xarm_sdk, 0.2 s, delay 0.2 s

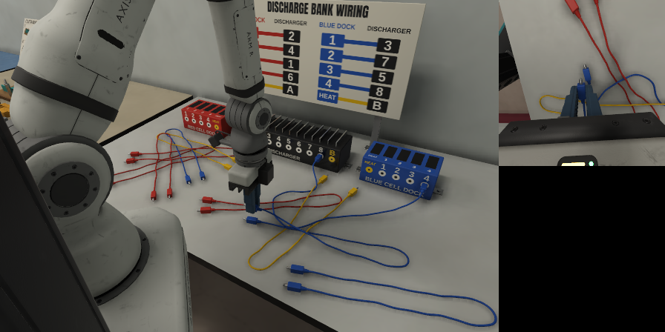R 253 -279 828, 0 0 -100, 77 -64 0, 12. Base. Camera -309 -173 1316, 82 -15 -56, -21 -98 -4
arm.set_servo_cartesian([253.4, -278.7, 828.2, -179.8, 0.0, 49.9])
arm.set_gripper_position(92)
base.move(0.0, 0.0, 0.0)

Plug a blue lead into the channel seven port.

arm.set_servo_cartesian([322.9, -348.3, 841.4, -179.8, 0.0, 8.1])
arm.set_gripper_position(0)
base.move(-0.2, 0.0, 0.0)
